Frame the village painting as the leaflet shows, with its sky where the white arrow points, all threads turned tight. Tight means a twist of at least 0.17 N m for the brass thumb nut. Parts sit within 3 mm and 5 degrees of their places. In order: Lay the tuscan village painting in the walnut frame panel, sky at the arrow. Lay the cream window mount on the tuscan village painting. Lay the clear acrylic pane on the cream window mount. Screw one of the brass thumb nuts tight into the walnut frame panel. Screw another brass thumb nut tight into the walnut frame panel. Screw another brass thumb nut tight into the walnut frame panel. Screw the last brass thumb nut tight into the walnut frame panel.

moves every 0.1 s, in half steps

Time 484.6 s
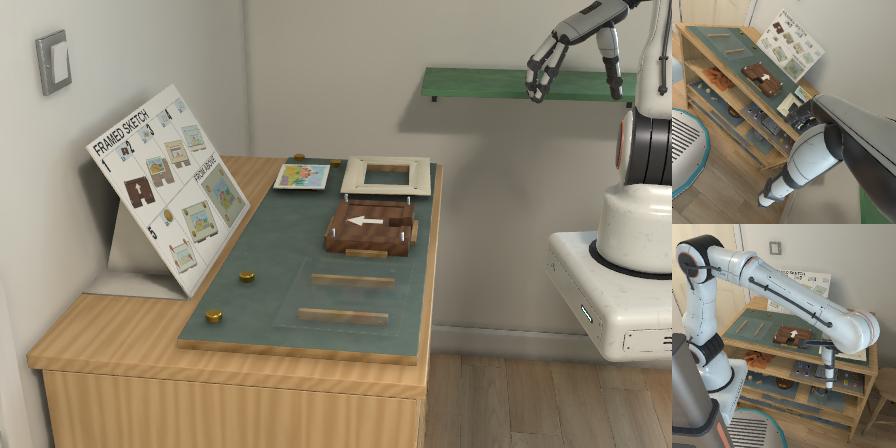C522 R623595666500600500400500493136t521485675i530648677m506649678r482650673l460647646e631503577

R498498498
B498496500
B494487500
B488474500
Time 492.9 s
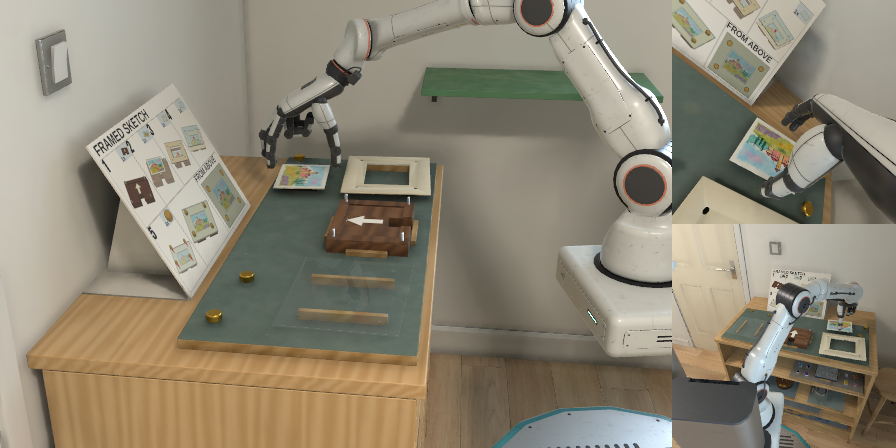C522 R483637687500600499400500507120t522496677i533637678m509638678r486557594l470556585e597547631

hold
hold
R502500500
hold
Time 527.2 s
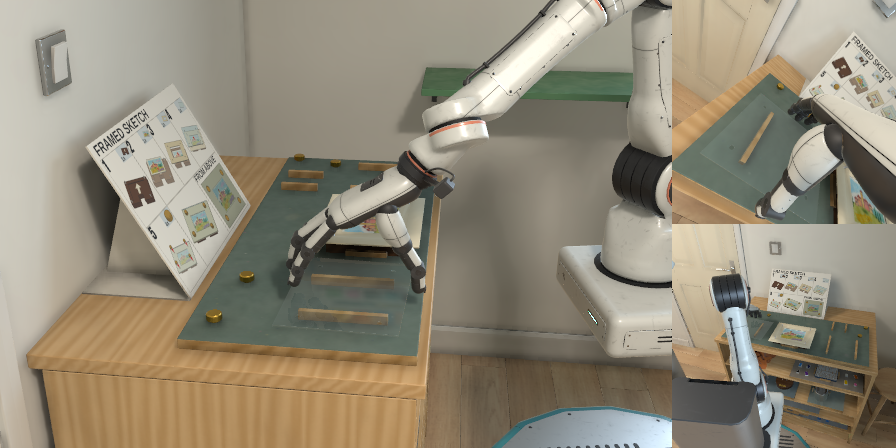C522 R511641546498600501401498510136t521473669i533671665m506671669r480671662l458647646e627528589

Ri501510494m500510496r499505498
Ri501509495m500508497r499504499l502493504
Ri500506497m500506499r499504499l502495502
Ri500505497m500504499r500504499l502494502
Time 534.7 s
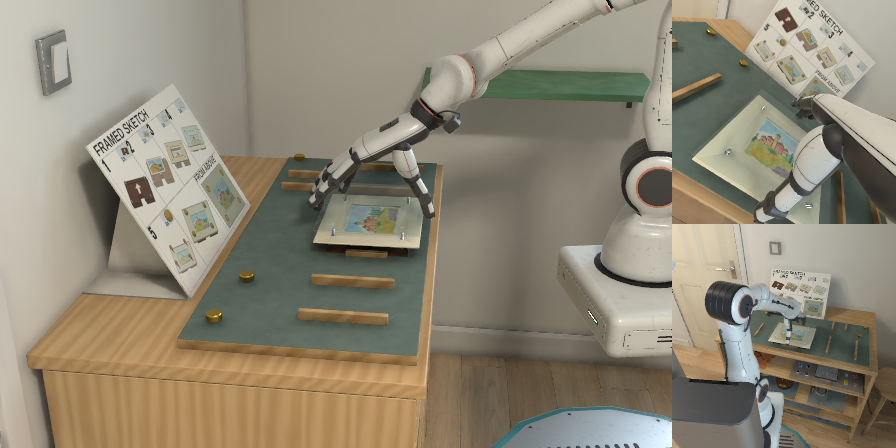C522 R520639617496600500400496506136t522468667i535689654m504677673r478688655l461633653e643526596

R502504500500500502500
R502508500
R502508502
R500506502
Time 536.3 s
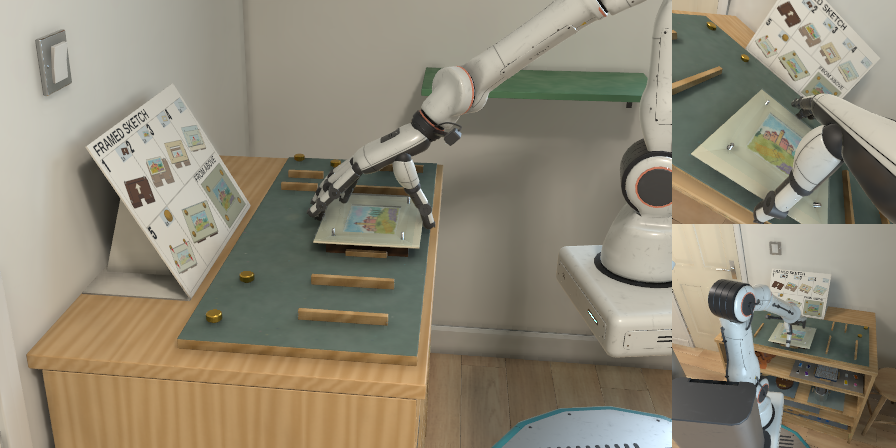C522 R520645617495600500400495506136t522468667i535689654m504677673r478688655l461633653e640526597

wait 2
Rt500505502m500494503
Rt500502501m500498501
Rt500499500m500501500
Rt500498500i500501499m500501499r500501499l500501499
Rt500497499i500502498m500502498r500502498l500502499
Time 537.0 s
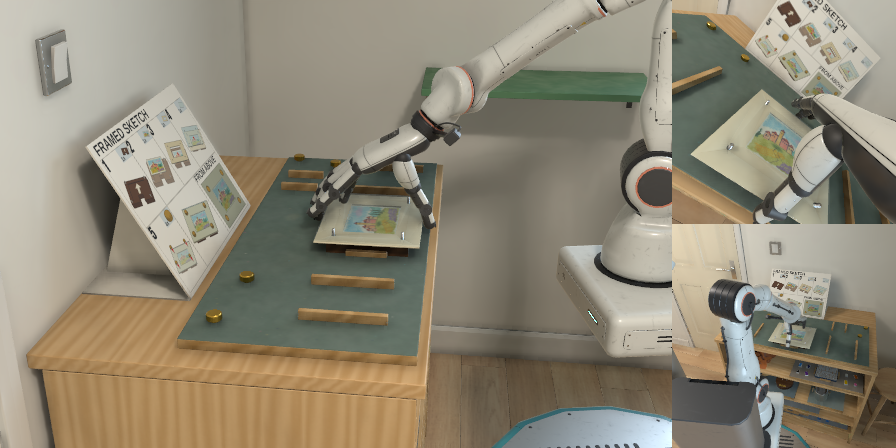C522 R520645617495600500400495506136t522466666i535688654m504679672r478688654l461633652e640526597

Rt500497498i500503497m500502498r500503497l500503499
Rt500495493i499502497m500501496r501501496l500507497
Rt500488489i497499498m501501490r503495497l501510495
Rt499485487i496498496m501505484r503497495l500523485
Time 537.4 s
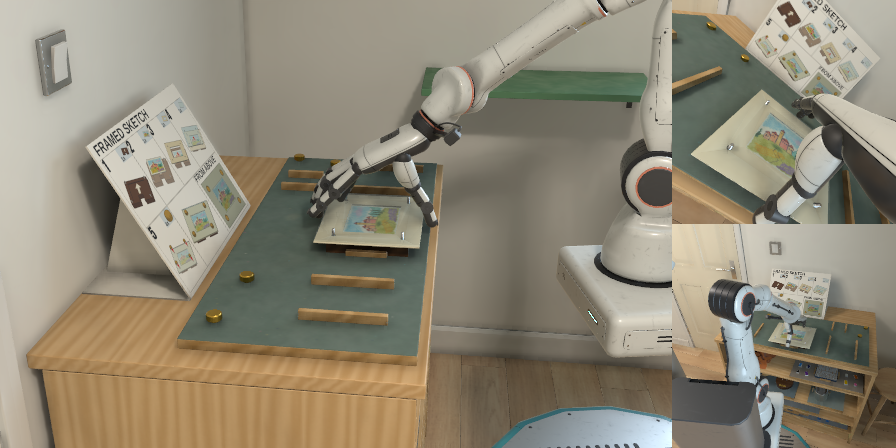C522 R520645617495600500400495506136t522463662i534688655m505679667r479688651l461639650e640526597

Rt499486488i496496495m501510483r503501491l497534474
Rt500495494i498500493m501506486r501501493l495533471
R502500500t500497497i499501495r501501495
Rt500498498m500499497r500499499
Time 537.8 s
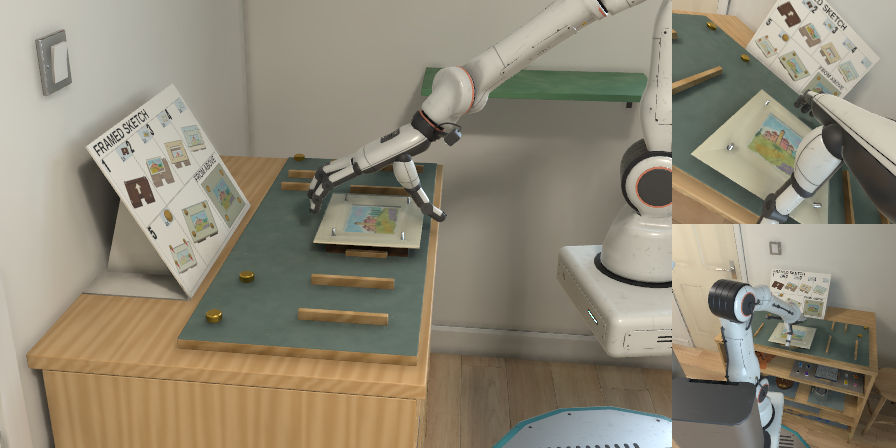C522 R520645617495600500400495506136t521448650i530685647m506686648r482687643l457676620e640526597

Ri500500499m500499499l498505494
Rm500499500
hold
R500496500
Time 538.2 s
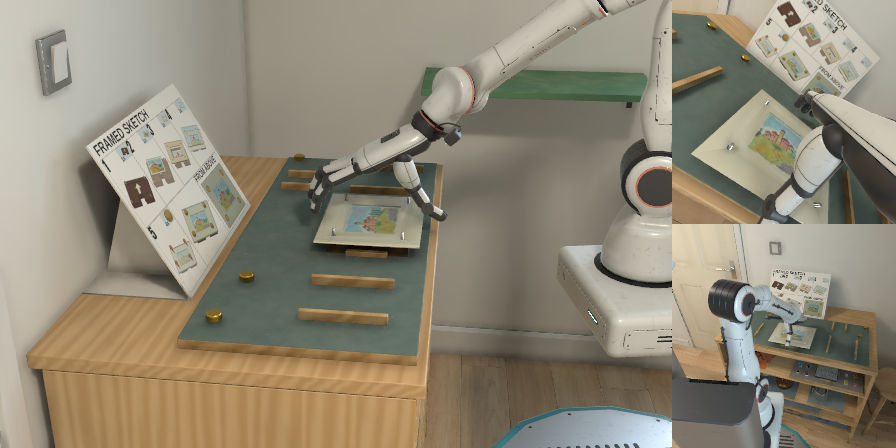C522 R520645617495600500400495506136t521447649i530685647m506685648r482686643l455680615e640526597

R500486500
R500472500
R502458500
R502452500
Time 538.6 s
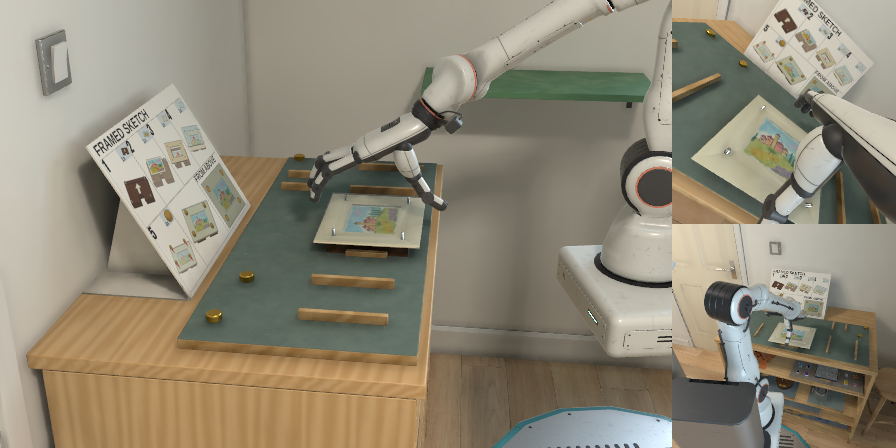C522 R520638617494600500400494506136t521447649i530685647m506685648r482686643l455680615e644526596

R500456500
R500468500
R500482500
hold
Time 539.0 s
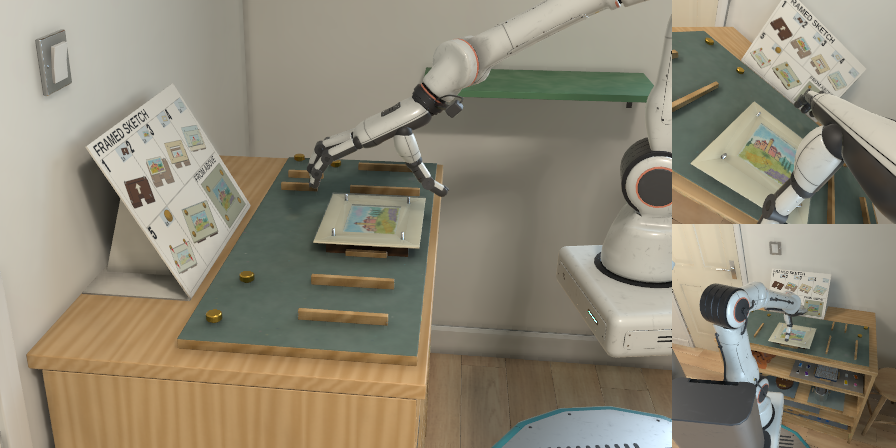C522 R520632617495600500400495506136t521447649i530685647m506685648r482686643l455680615e647526595

hold
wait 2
Ri500499501
Rt500503503i500496506m500498502r500497502
Rt500512512i502485517m501490511r499472513l501490512
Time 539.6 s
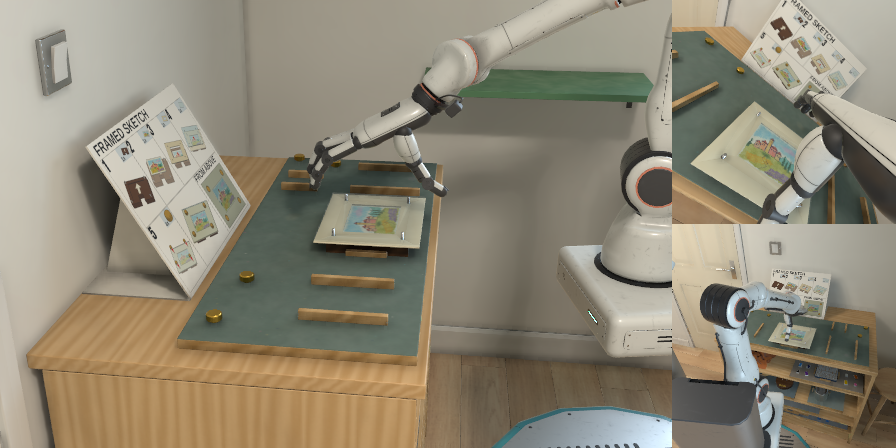C522 R520632617495600500400495506136t521448649i530684649m506685648r482686643l455680615e647526595

Rt501524521i503477523m502478522r500409507l505445534
Rt500530521i503471522m503475523r503381467l512393515
Rt500526514i502479513m502474518r504407441l513389464
Ri501487506m501483509r504460449l508433439
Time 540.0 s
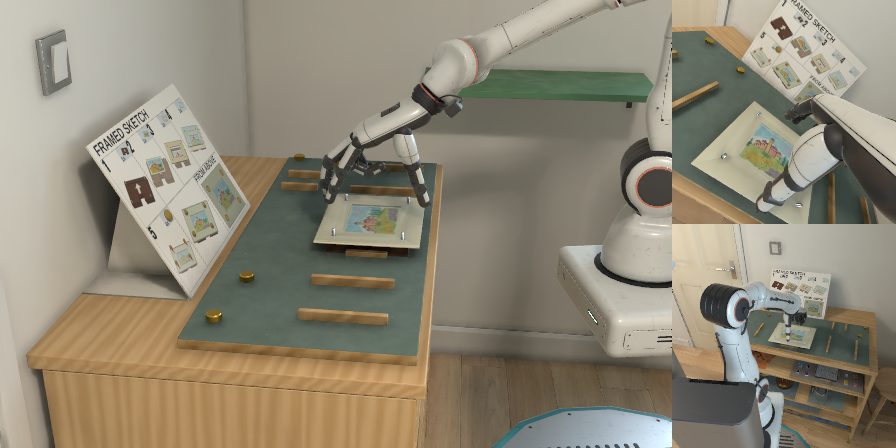C522 R520632617495600500400495506136t521481674i534653675m509655675r485560609l468560616e647526595

Ri500494502l504481457
Ri500496502r501499496l501500484
Ri500498501m500499501r500500497l501500494
R498496498t500509502i500490502m500494501r500500495
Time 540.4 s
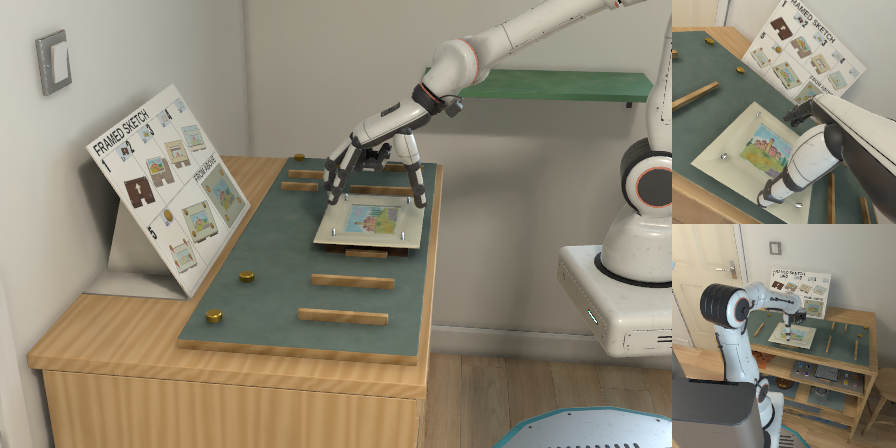C522 R520632617495600500400495506136t521485675i534649677m509649678r486557597l470555586e647526595

R490490491t500515501i500485501m500489500
R483488483500498500500t500516501i500486501m500488500
R475492479500496500500t500511500i500490500m500488500
R469496474500496500500t500510500i500489500m500488500
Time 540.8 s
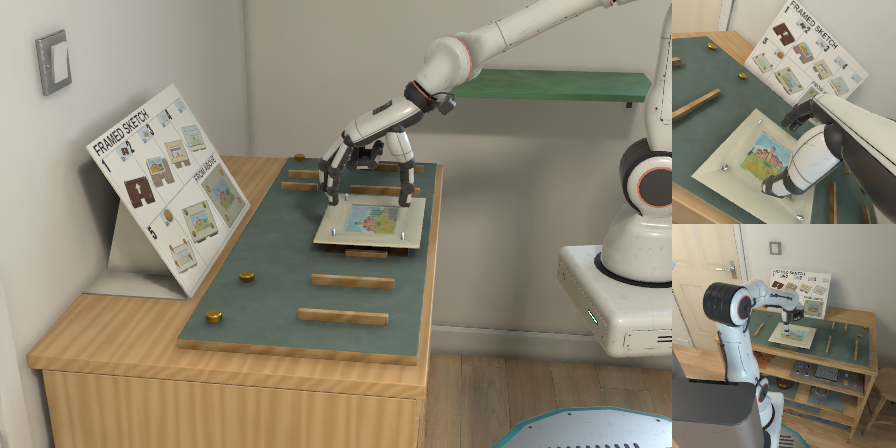C522 R516630613495600500400495504109t522502677i534631678m509634678r486557594l470555585e645526596

R469500472500496500500t500513500i500489500m500488500
R469498472500494500500t500512500i500490500m500488500
R467498472500494500500t500511500i500489500m500488500
R467498472498494500500t500509500i500489500m500488500
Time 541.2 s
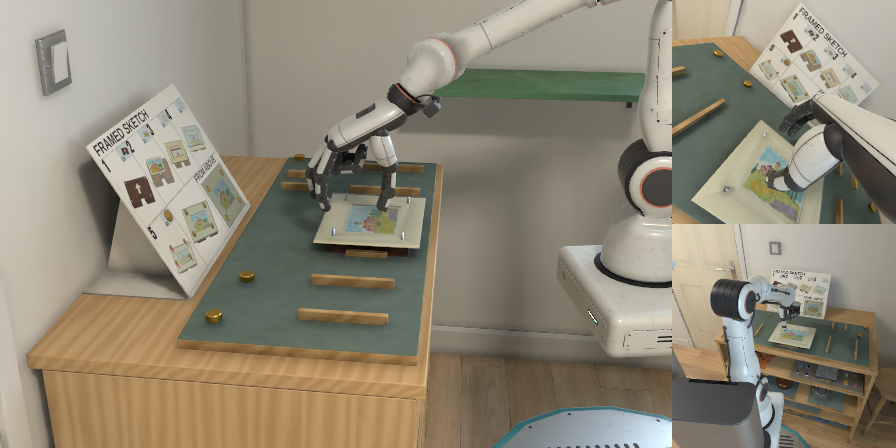C522 R509630607496600500400496500080t522517677i534617678m509619678r486557594l470555585e639526597

R469500472498494500500t500509500i500489500m500488500
R469498472500496502500t500509500i500488500m500488500
R468498470500496502500t500509500i500487500m500488500
R467498472500494502500t500509500i500487500m500488500
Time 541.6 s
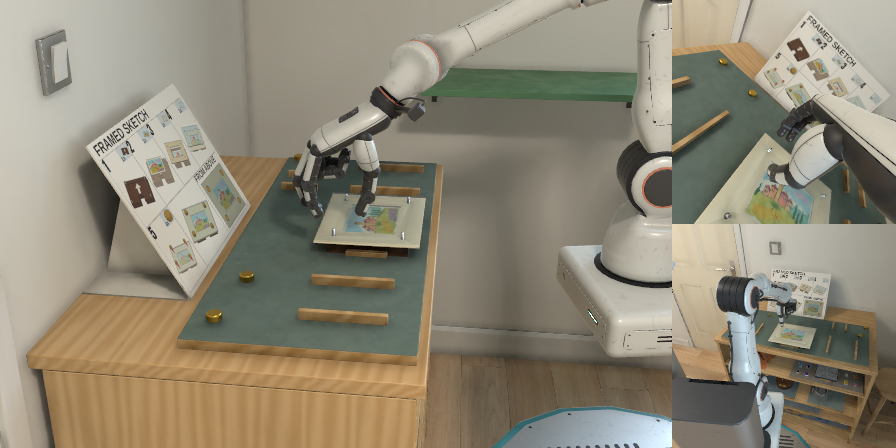C522 R501630601497600500400497496053t522528677i534601678m508603678r486557594l470555585e632527598

R469498472500494500500t500509500i500494500m500488500
R471498472498494500500t500510500i500494500m500495500
R469498472t500500499i500497500m500499500
R469498474500496502500t500508498i499492498m500496498r500500498l500501498
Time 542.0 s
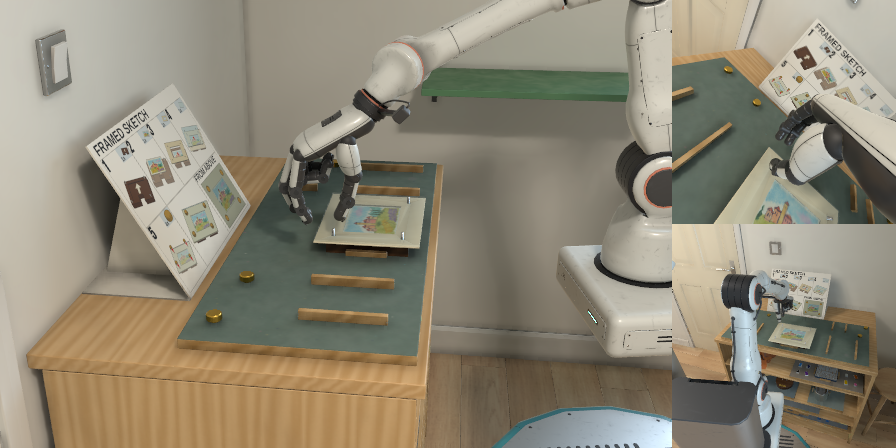C522 R494630595497600500400497492038t522535676i534594678m508596678r486557594l470555585e625528598

R469498472500494500500t500503500i500499500m500498500r500500499l500501500
R469498472500494500500t500507499i500497499m500497499l501500499
R469500472500496502500t501513497i500495498m500495498r500501496l501501497
R469498472500496502500t500498500i500502500m500501500r500500501l501500501
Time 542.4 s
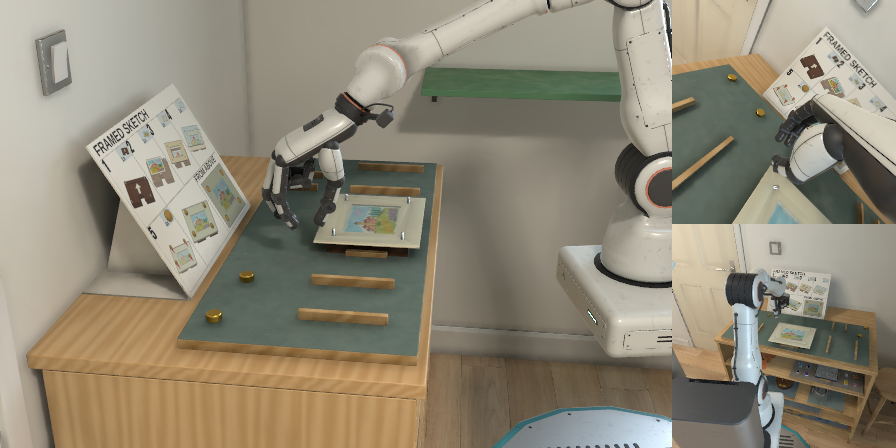C522 R487631588498600500401498488022t522546674i533588676m508591676r486557591l470556582e618530597

R469498472500494500500t500503500i499500500m500499500r500500499l501500500
R469498472498494500500t499492503i500505502m500503502r500500503l500500502
R469498472498494500500l500500501
R469496474500494502500
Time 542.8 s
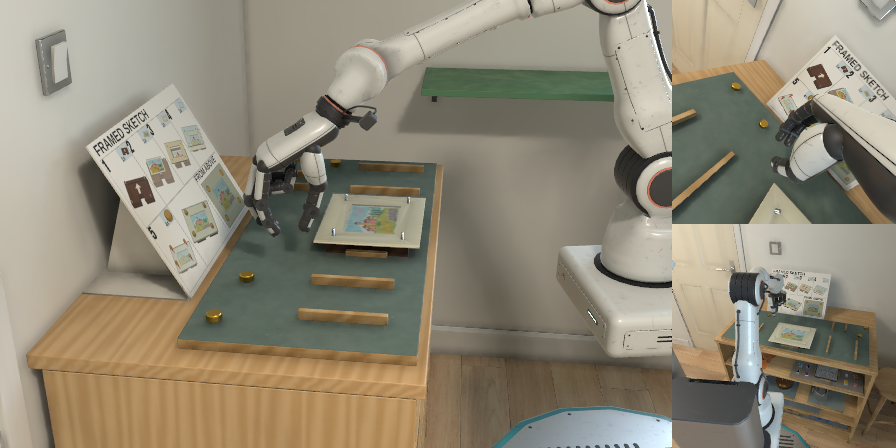C522 R480630582499600500401499483032t521540677i533593678m508593678r486557594l470556584e611532596

R469498472500496502500t500499500
R469498472498496502500
R469498472500494500500
R469498474500494500500
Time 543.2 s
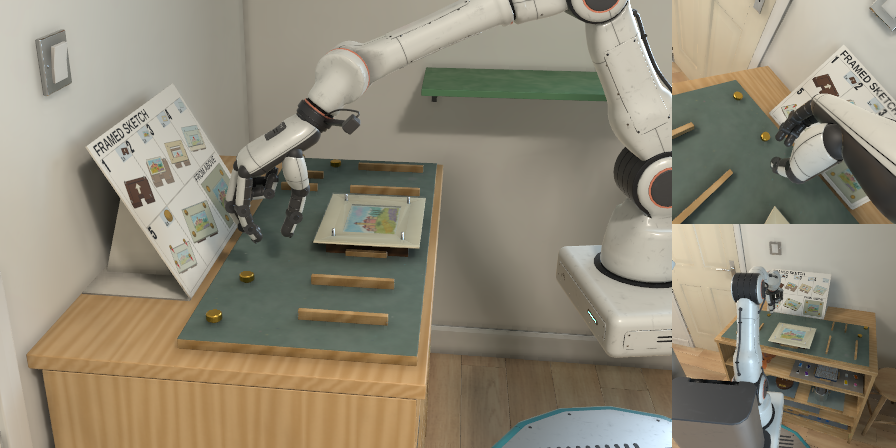C522 R473630576499600500402499479032t521540677i533593678m508593678r486557594l470556584e604535595

R469498472
R471498472500496502500
R471504472500494500500
R473512479
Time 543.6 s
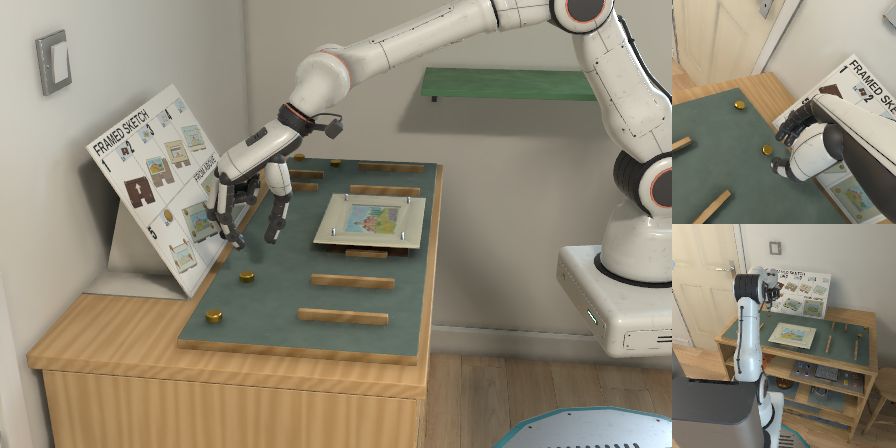C522 R467631571500600501403500476032t521540677i533593678m508593678r486557594l470556584e597538593

R481524485498498502500
R491532489498498502500
R494532494
R496524498
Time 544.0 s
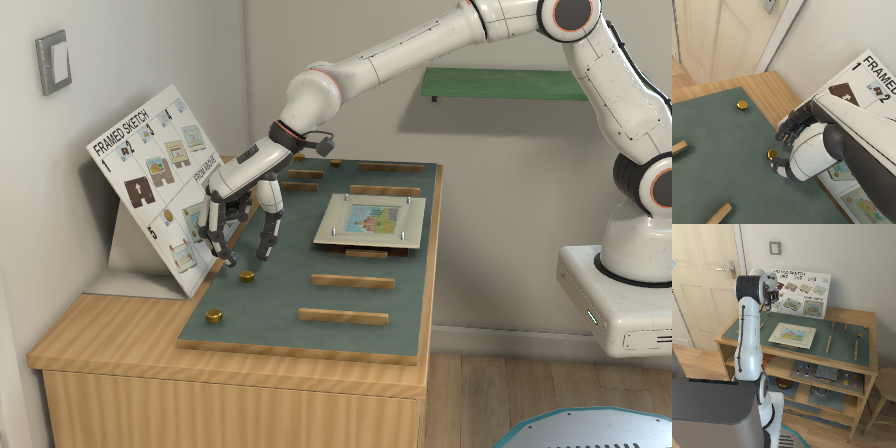C522 R464638568500600500403500475032t521540677i533593678m508593678r486557594l470556584e592542592

R500510500
hold
hold
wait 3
R504498502
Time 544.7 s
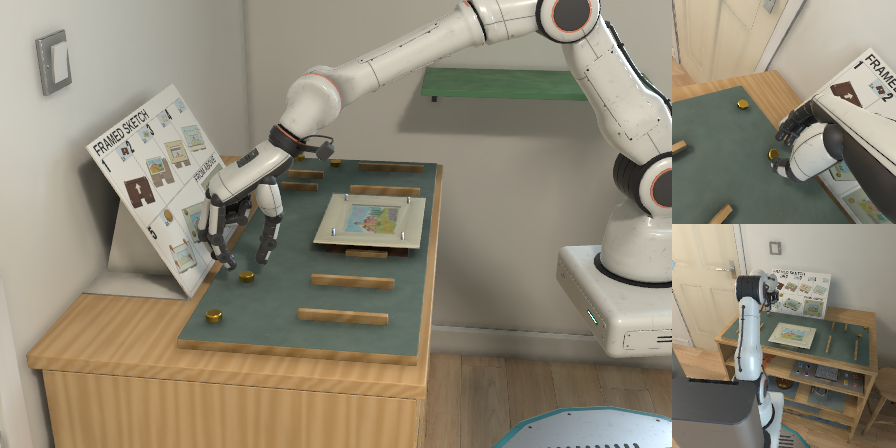C522 R463639568499600500403499475032t521540677i533593678m508593678r486557594l470556584e592542592

hold
hold
hold
R504510502
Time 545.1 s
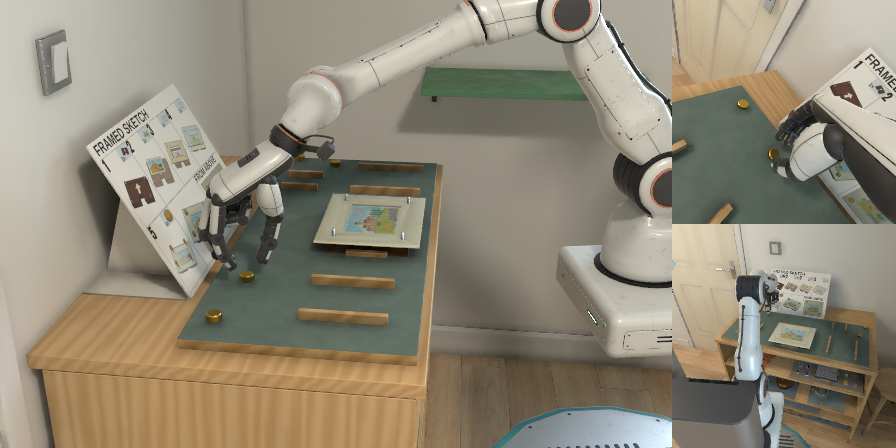C522 R463639568499600500403499475032t521540677i533593678m508593678r486557594l470556584e592542592

R506520504
R506526504
R502520502
R502518500
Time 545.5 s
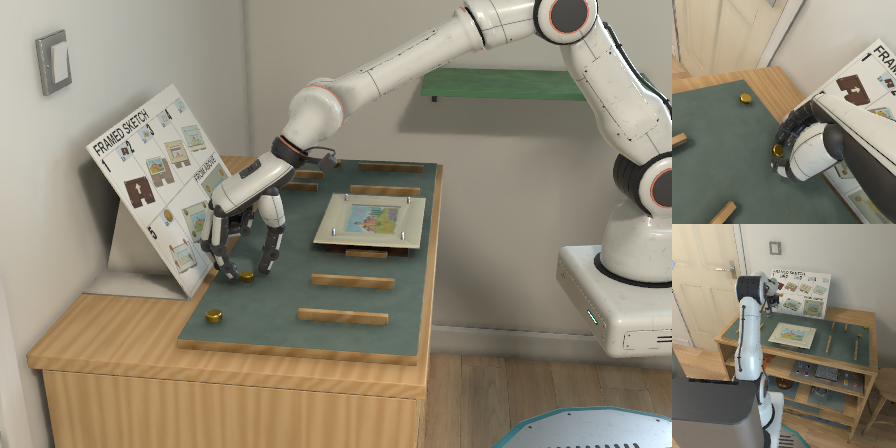C522 R464645568499600500403499475032t521540677i533593678m508593678r486557594l470556584e591542592

R502516500
R502510500
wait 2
Rt500506500i501494500m500495500
Rt500511500i501489500m500489500
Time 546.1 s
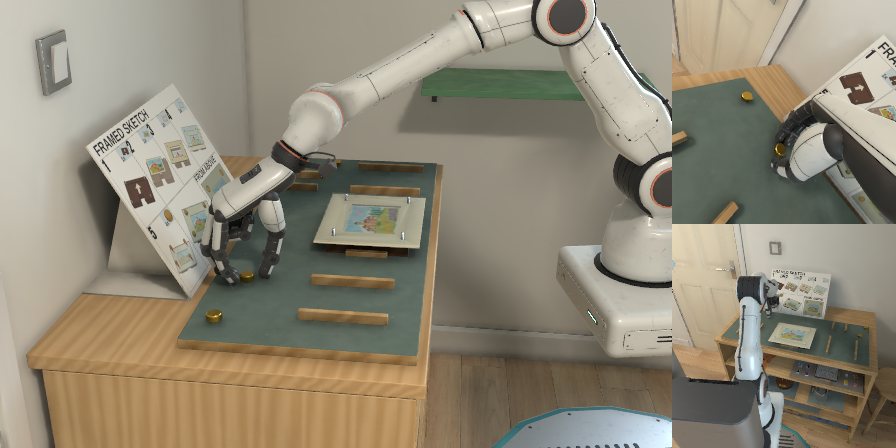C522 R464646568499600500403499475032t521539677i533593678m508593678r486557594l470556584e590543592

Rt500504499i500498499m500499499
Rt501512498i499496499m500497499r500500497l500500498
Rt501516496i499494498m500495498r500500496l501500496
Rt502519495i499491498m500491498r500500496
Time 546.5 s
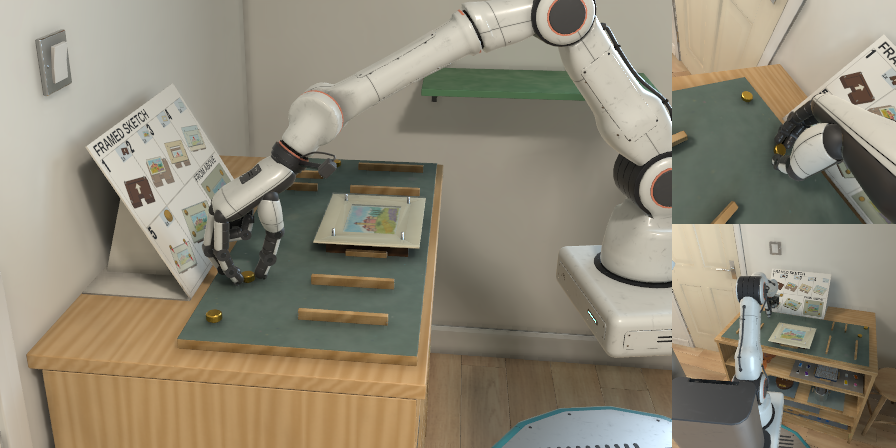C522 R464646568500600500403500475017t521547676i533585678m509586677r486557591l470556583e590543592

Rt501515496r500500496l501501496
Rr500500496l501501496
Rr500500496
Rr500501496l500501497
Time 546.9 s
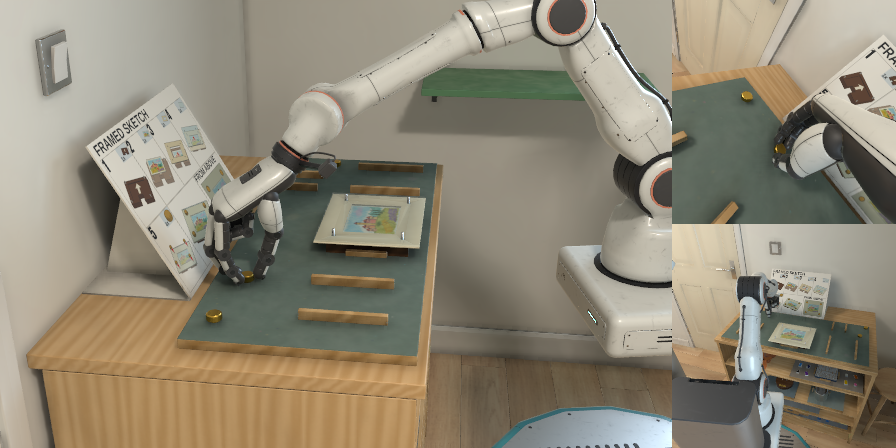C522 R464646568499600500403499475015t521548676i534584678m509585677r486557586l470557578e590543592

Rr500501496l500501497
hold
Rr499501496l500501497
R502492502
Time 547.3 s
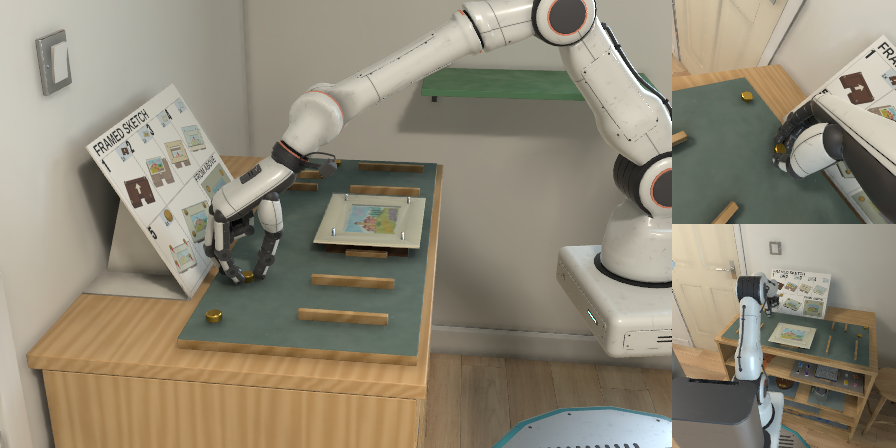C522 R464646568499600500403499475015t521548676i534584678m509585677r486558583l470558575e590543592

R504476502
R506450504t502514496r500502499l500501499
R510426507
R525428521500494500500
